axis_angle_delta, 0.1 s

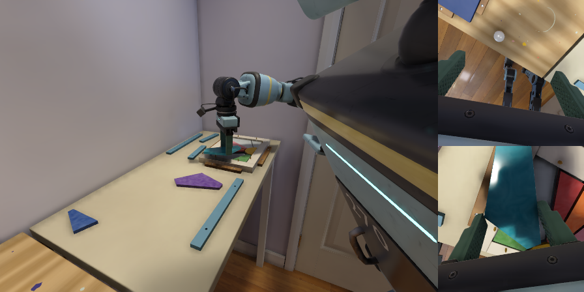R 343 -460 66, 0 0 -100, 32 -95 0, 65. L 523 207 271, 0 0 -100, 0 -100 0, 110. Base. Camera 306 192 336, 9 -92 -37, -100 -9 -1

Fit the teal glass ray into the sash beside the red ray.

right position: -1.3 -2.4 -0.2; rotation: -0.01 0.01 -1.00 8.6; gripper: 5.9
left position: 0.0 0.0 0.1; rotation: 0.38 -0.92 -0.09 0.1
base: 0.0 0.0 0.0
